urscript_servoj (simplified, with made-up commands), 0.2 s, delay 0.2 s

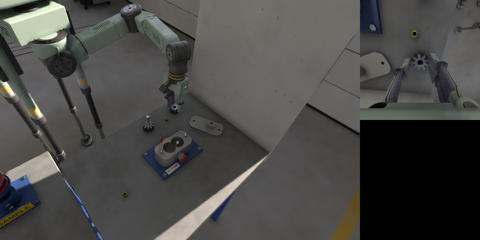R joints -76 104 84 104 75 92 70, 675 184 880, 0 0 -100, -99 15 0, 42. Torso joints 589. Base. Camera 1012 -368 1501, -32 59 -74, 83 55 7
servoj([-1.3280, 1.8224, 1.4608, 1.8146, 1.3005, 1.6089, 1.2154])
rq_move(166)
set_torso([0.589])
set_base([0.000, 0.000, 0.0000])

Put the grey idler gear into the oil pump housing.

servoj([-1.2232, 1.8860, 1.4148, 1.7203, 1.2347, 1.6671, 1.1830])
rq_move(189)
set_base([0.000, 0.000, 0.0001])
